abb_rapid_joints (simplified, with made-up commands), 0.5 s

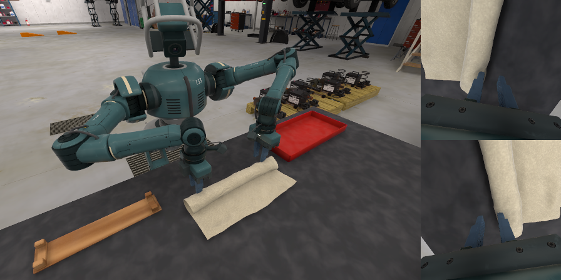R joints 89 39 -82 105 -88 97 -23, 440 -140 49, 0 1 -100, 100 -1 -1, 26. L joints 119 34 -120 105 -69 73 -28, 441 140 49, 0 0 -100, -100 0 0, 26. Torso joints 243. Base. Camera 819 -335 525, -69 45 -57, 54 84 1
T_ROB_R: MoveAbsJ [89.2,38.6,-82.1,105.1,-88.1,96.9,-22.9], v10, fine, tool0;
T_ROB_R: g_MoveTo 26.0;
T_ROB_L: MoveAbsJ [119.0,33.6,-119.8,104.9,-69.1,72.5,-28.3], v10, fine, tool0;
T_ROB_L: g_MoveTo 26.2;
Set_torso [243.1];
Set_base [0.0,0.0,0.0];

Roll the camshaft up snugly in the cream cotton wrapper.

T_ROB_R: MoveAbsJ [89.7,28.2,-83.3,77.8,-90.9,96.2,-39.9], v300, fine, tool0;
T_ROB_L: MoveAbsJ [111.4,23.9,-118.5,77.3,-65.9,76.5,-44.6], v300, fine, tool0;
